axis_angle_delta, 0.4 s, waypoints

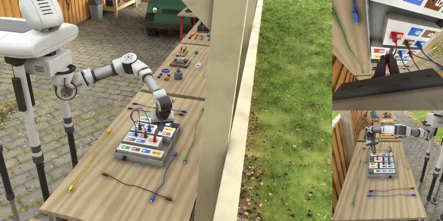R 744 51 142, -20 45 -87, -91 -41 0, 12. Base. Camera 1152 -1315 1026, -24 84 -48, 96 28 2

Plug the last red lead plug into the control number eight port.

position: 2.3 5.0 -1.8; rotation: 0.31 0.17 0.93 17.2; gripper: 0.0
base: 0.0 0.0 0.0
